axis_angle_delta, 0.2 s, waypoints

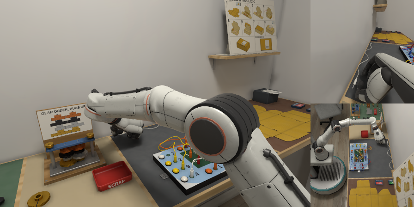R 851 72 21, 57 1 -82, 2 -100 0, 9, tips 25 45 155, 25 88 156, 9 62 105, -14 57 93, -30 55 84. Base. Camera 90 313 419, 84 -44 -31, -48 -88 -3

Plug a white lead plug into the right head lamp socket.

position: 1.1 -0.5 -0.1; rotation: -0.10 0.09 -0.99 0.5; gripper: 0.9; thumb: 0.0 -0.1 -0.1; index: 0.0 0.0 0.0; middle: 0.0 0.0 0.0; ring: 0.0 0.0 -0.1; little: 0.0 0.0 0.0
base: 0.0 0.0 0.0
